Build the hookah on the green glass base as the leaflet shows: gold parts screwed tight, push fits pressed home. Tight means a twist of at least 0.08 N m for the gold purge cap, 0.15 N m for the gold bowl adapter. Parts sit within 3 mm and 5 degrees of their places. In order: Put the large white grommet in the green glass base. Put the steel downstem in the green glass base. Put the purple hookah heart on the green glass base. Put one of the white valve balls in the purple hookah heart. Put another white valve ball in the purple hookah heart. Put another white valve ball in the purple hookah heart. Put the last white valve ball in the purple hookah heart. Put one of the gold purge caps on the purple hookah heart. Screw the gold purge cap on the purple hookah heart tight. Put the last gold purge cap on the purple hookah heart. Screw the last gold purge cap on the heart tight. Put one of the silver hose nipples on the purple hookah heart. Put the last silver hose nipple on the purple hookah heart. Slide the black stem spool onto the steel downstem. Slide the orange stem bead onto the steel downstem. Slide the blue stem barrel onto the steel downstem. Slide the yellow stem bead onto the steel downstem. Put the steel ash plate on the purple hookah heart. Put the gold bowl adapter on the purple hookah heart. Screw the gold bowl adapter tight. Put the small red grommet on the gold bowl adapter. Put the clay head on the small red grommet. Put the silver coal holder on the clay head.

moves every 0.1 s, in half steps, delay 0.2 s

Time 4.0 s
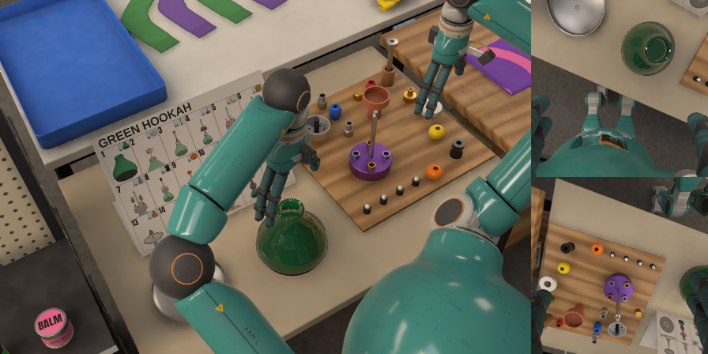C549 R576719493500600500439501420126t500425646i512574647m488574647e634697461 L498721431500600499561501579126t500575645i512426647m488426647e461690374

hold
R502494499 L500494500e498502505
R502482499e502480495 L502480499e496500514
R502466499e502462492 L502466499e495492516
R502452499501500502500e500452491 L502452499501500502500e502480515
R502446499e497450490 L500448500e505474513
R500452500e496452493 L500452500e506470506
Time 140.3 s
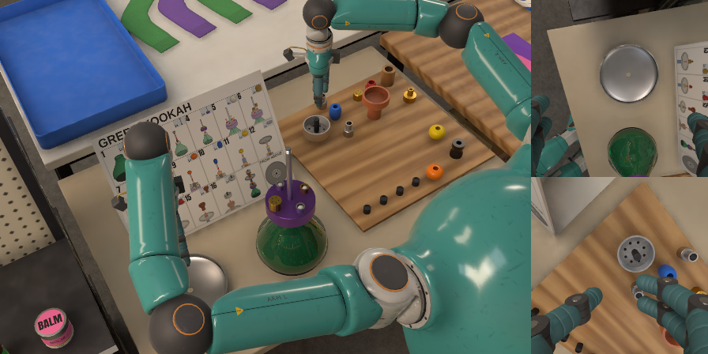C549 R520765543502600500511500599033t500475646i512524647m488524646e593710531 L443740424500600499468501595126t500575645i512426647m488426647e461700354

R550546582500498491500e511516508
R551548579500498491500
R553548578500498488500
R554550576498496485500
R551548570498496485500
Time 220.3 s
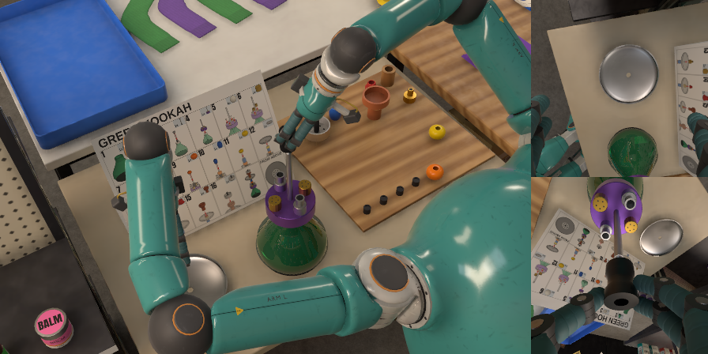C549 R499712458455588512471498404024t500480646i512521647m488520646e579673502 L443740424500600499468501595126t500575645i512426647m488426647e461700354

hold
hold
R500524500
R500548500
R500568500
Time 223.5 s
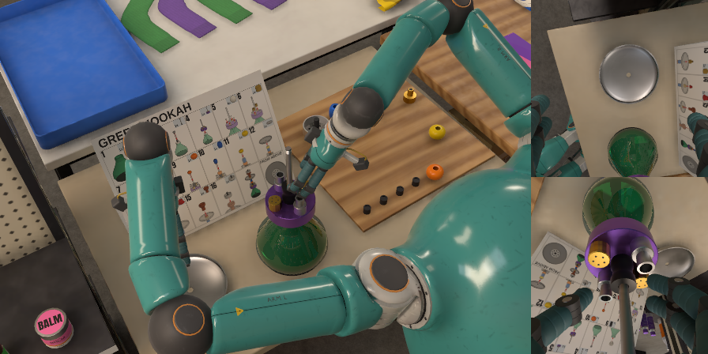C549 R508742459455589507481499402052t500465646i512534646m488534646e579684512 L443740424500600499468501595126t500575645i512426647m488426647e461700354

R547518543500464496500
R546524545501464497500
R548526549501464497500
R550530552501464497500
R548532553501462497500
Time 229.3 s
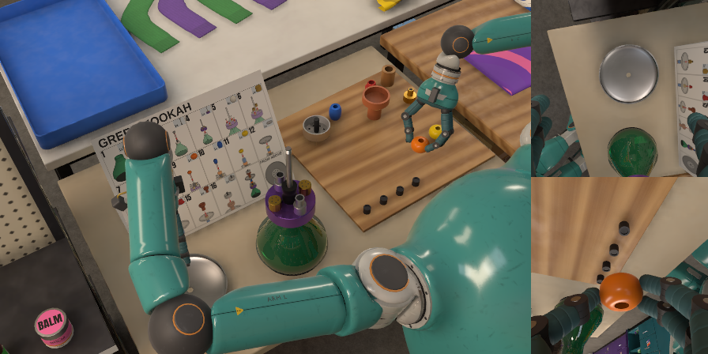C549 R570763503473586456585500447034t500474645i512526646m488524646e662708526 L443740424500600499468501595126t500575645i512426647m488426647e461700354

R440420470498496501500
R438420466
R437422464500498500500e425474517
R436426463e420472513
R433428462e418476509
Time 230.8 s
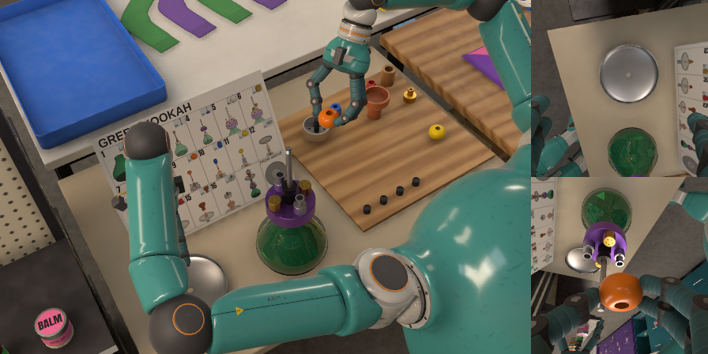C549 R512712468470585457582500442034t500474645i512526646m488524646e596688524 L443740424500600499468501595126t500575645i512426647m488426647e461700354

R434502452498508501500e447482458
R456506467498506501500e464492472
R477506483
R492502493501502502500
R497500499
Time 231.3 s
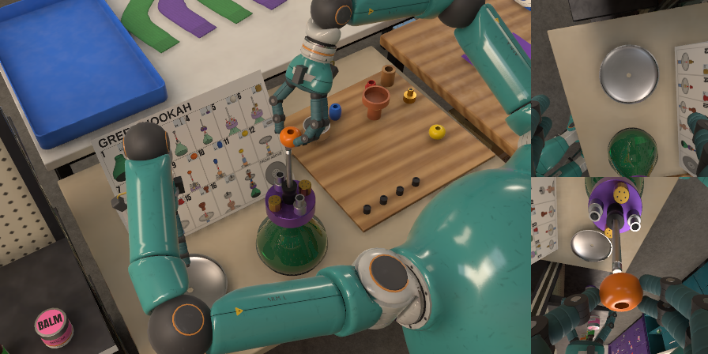C549 R499713458468585459578499438034t500474645i512526646m488524646e583684515 L443740424500600499468501595126t500575645i512426647m488426647e461700354

R500498500
hold
R501504502
R499514503
R499522503499500498500
R501524502
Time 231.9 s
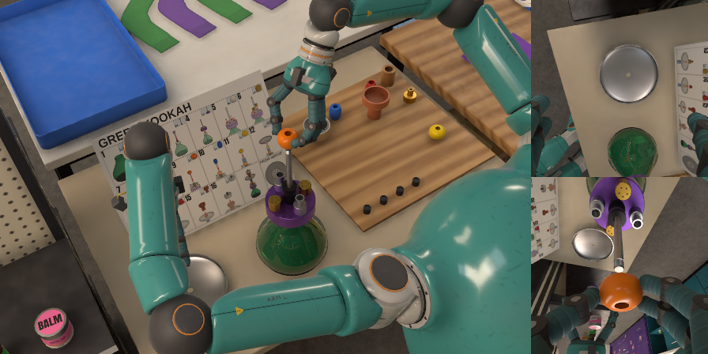C549 R499714458467585459578500437034t500474645i512526646m488524646e583684515 L443740424500600499468501595126t500575645i512426647m488426647e461700354

R500518500
hold
hold
hold
R500522500
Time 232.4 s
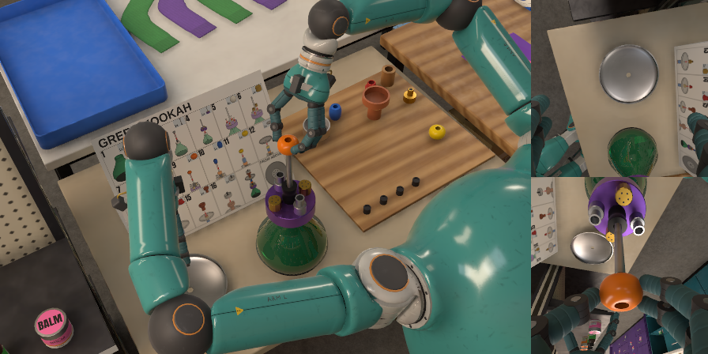C549 R499718458468585459578499437034t500474645i512526646m488524646e582686516 L443740424500600499468501595126t500575645i512426647m488426647e461700354

R500544500
R501564502
R500572500
R500576500
R500574500
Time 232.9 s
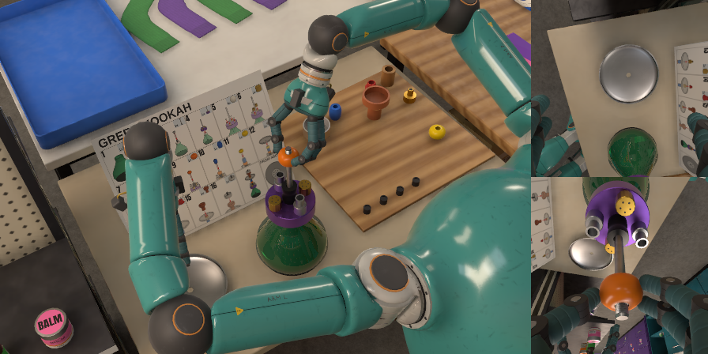C549 R499732458468585459578499437034t500474645i512526646m488524646e582692519 L443740424500600499468501595126t500575645i512426647m488426647e461700354

R500558500
R500540500
R500520500
hold
R500500500
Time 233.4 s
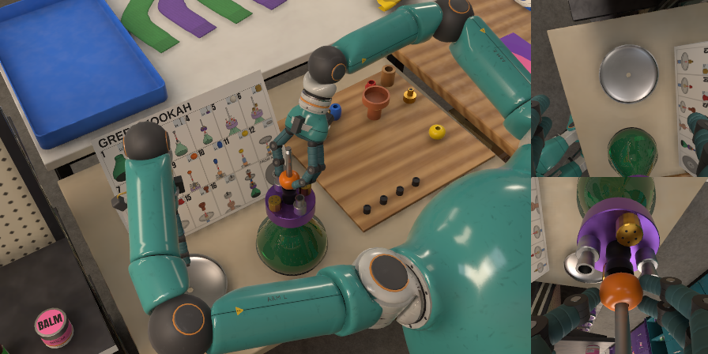C549 R499744458468585458578499437034t500474645i512526646m488524646e582698521 L443740424500600499468501595126t500575645i512426647m488426647e461700354

hold
Rt500508498i500494499m500494499
Rt500503500i500498500m500498500
R500502500t500499500i500501500m500501500
Rt500498500i500502500m500502500
Rt500497500i500503500m500503500
Rt500496500i500504500m500504500
Rt500495500m500505500
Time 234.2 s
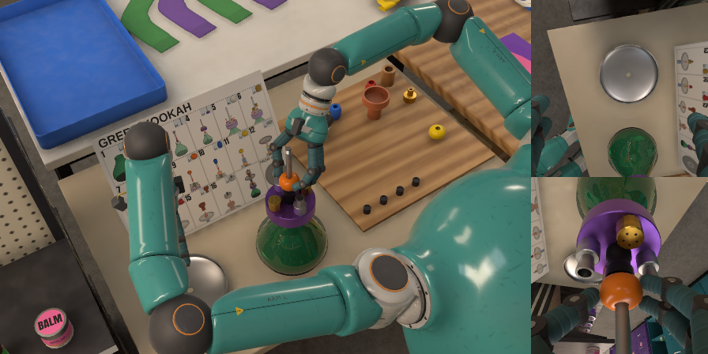C549 R499744458468585459578499437040t500471646i512529647m488527647e582698522 L443740424500600499468501595126t500575645i512426647m488426647e461700354

hold
hold
R509478511t500501500i500498500m500499500
R517458523i500498500
R519458530
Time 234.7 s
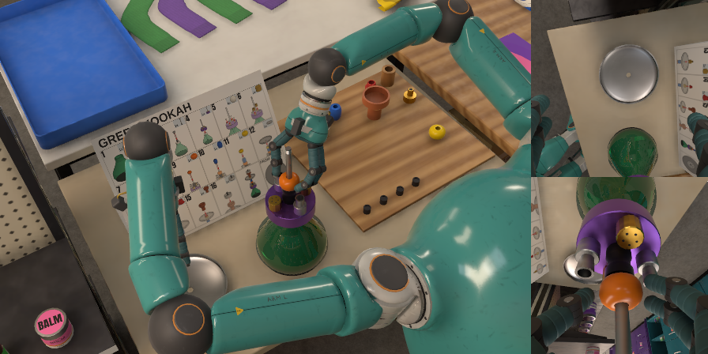C549 R500741460468585459578499437047t500468646i512531647m488531647e583697522 L443740424500600499468501595126t500575645i512426647m488426647e461700354

R520474537502502499500
R525498557504502495500
R532522578506504494500
R534540591508504493500
R532548594510504492500e545514523
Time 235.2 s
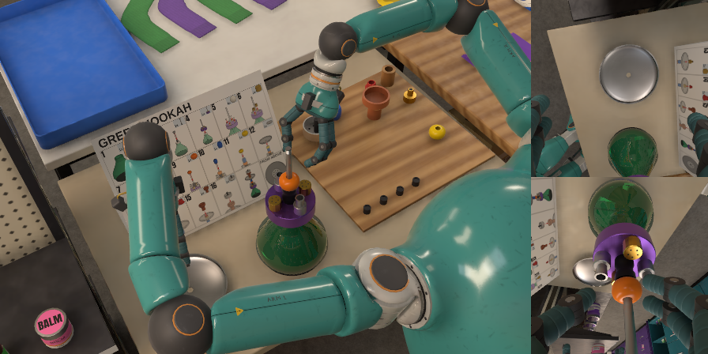C549 R507740475469587462576500435045t500468646i512530647m488530647e592697527 L443740424500600499468501595126t500575645i512426647m488426647e461700354

R528552596510506492500
R527550595510506492500
R527552597510506492500
R525552594510504492500
R523554595510504492500
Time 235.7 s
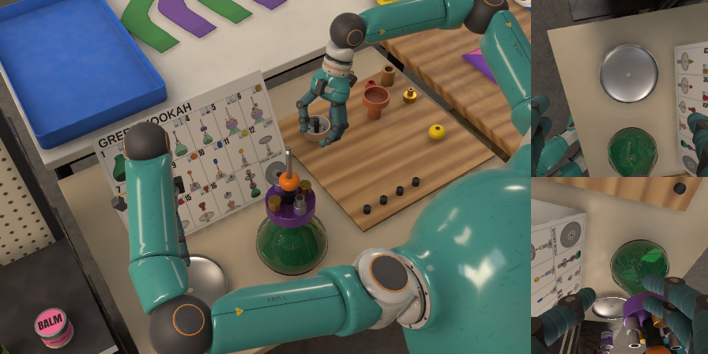C549 R515752499473592470573500432045t500468646i512530647m488530647e604702532 L443740424500600499468501595126t500575645i512426647m488426647e461700354

R523554595509506491500
R521552596509506491500
R521552596510504492500
R520552597510504492500
R521554598510504492500e499518503
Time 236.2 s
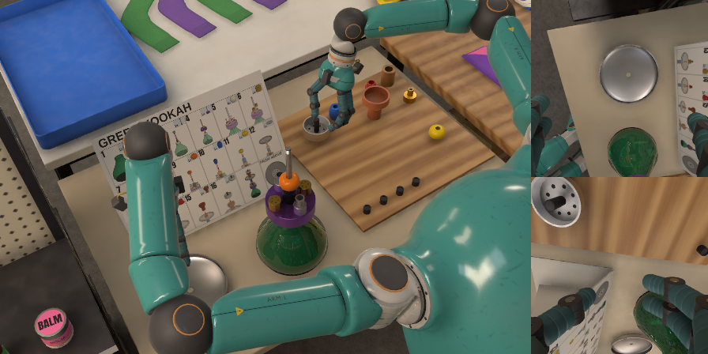C549 R522769528480596480570500429045t500468646i512530647m488530647e609709535 L443740424500600499468501595126t500575645i512426647m488426647e461700354

R520552597510504492500e494516501
R519550595510504492500
R519550592510504492500
R518546586508502493500
R513534564506502494500
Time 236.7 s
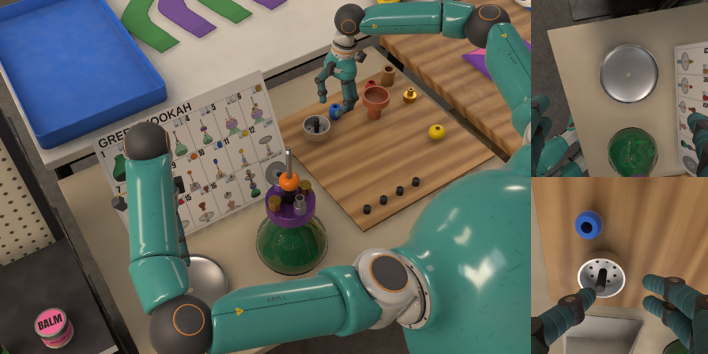C549 R528783554487598487568500426045t500468646i512530647m488530647e606715536 L443740424500600499468501595126t500575645i512426647m488426647e461700354

R507520542
R503510521
R501504506502500499500
hold
hold
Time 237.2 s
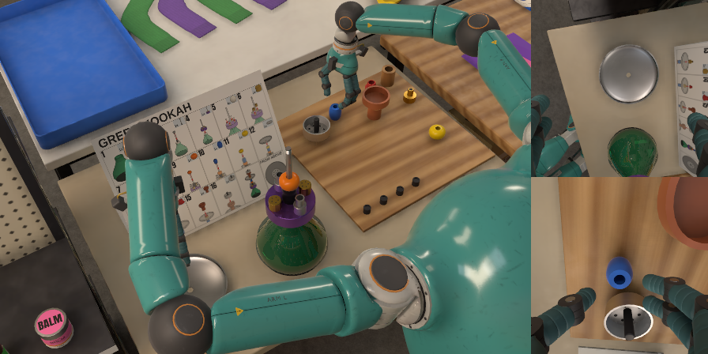C549 R530787562489599489567500426045t500468646i512530647m488530647e603719535 L443740424500600499468501595126t500575645i512426647m488426647e461700354

hold
hold
R498522501
R498546501501500502500
R500554500
R501546502
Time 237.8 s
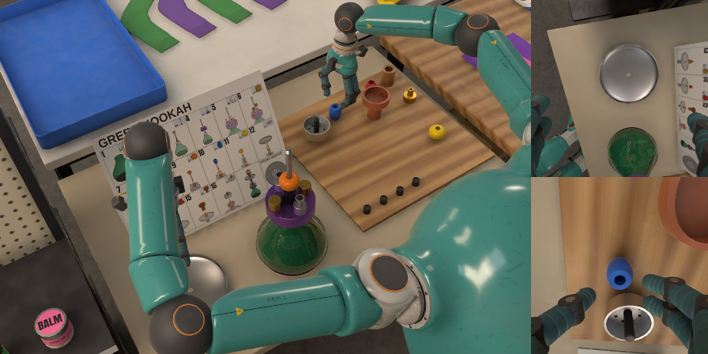C549 R529792562489599490567500426045t500468646i512530647m488530647e602721535 L443740424500600499468501595126t500575645i512426647m488426647e461700354

R500528500
hold
hold
hold
Rt500504500i500496500m500495500
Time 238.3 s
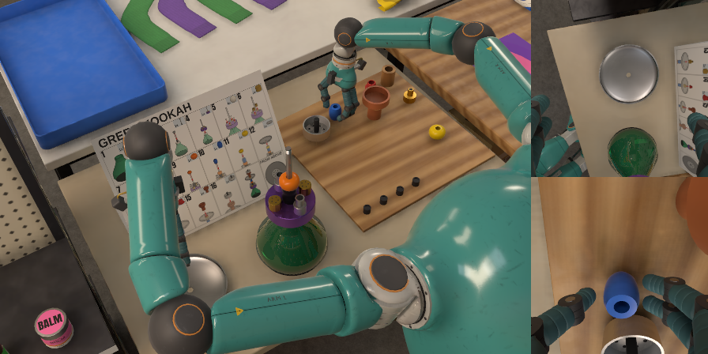C549 R529798562488599490567501426045t500468646i512530647m488530647e602725535 L443740424500600499468501595126t500575645i512426647m488426647e461700354

Rt500505500i500495500m500494500
Rt500505500i500495500
Rt500505500i500495500m500494500
Rt500505500i500495500m500494500
Rt500505500i500495500m500494500
Rt500505500i500495500m500494500
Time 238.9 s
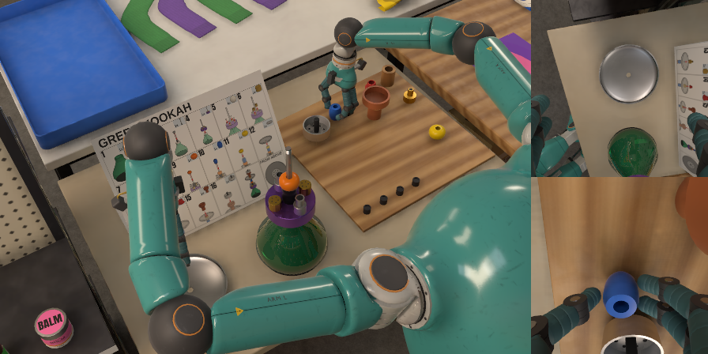C549 R529798562488599490567501426030t500476646i512523647m488522647e602725535 L443740424500600499468501595126t500575645i512426647m488426647e461700354

Rt500501500i500499500m500498500
Rt500505498i500497499m500496498
Rt500510497i500494498m500493497
R500496500t500512495i500492497m500491496
R500474500m500491497
R501448497500502500500t500512496i500491497m500490497
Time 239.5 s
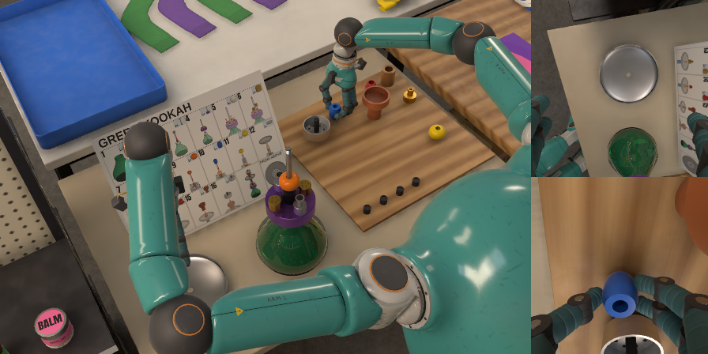C549 R529798562488599490567501426026t500478646i512521647m488520647e602725535 L443740424500600499468501595126t500575645i512426647m488426647e461700354

R497422486t500511497
R492408473500504500500
R487404459500506500500
R484408447499506498500e502446492 Le500498500
R482412439499508498500e497448490
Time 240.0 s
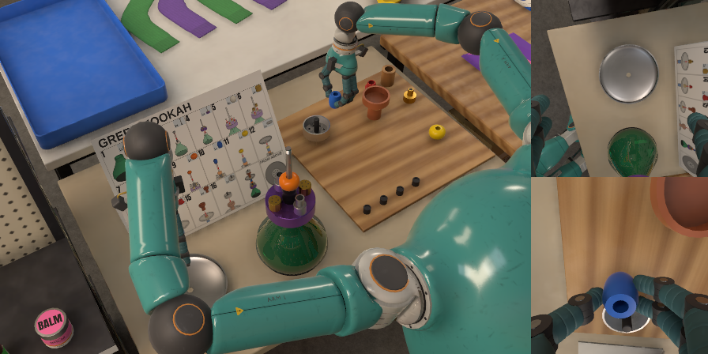C549 R528777557488599491565501424025t500478645i512520646m488520646e605714535 L443740424500600499468501595126t500575645i512426647m488426647e461700354

R480418436500510500500e499454489
R479422429500510500500e493456488
R478424428499508498500e489456484
R477424426497508499500
R479430425497510499500
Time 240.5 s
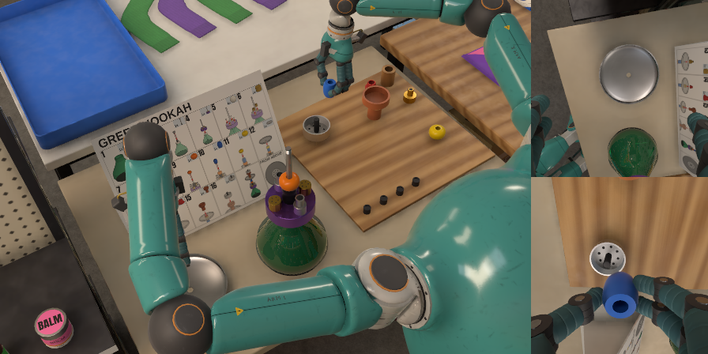C549 R522755539487599492559501419025t500478645i512520646m488520646e603701532 L443740424500600499468501595126t500575645i512426647m488426647e461700354

R477430421500510500500
R476432420500510500500
R476434420500510500500
R475436418500510500500
R475438418498510501500
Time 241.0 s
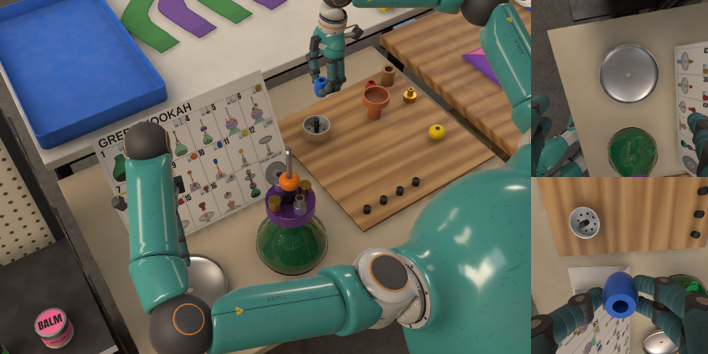C549 R516738520487599493551501414025t500478645i512520646m488520646e597690526 L443740424500600499468501595126t500575645i512426647m488426647e461700354

R474440416498510501500
R476442415499510498500
R474444412499510498500
R473450410500510500500e464460447
R473454407500510500500
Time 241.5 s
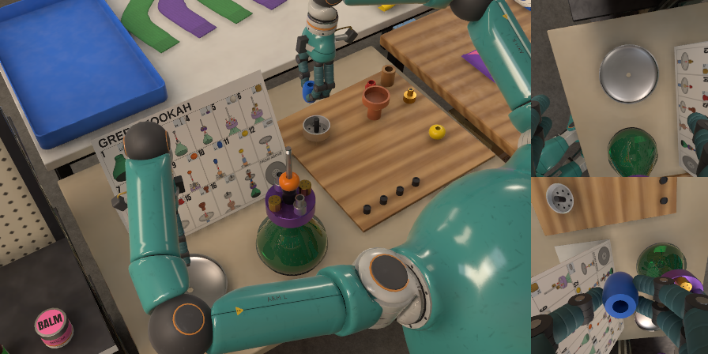C549 R508720494487599494542500409025t500478645i512520646m488520646e587680515 L443740424500600499468501595126t500575645i512426647m488426647e461700354

R473460405500510500500
R472468404498510501500
R473482405498510501500
R474494409500510500500
R479502429501508502500
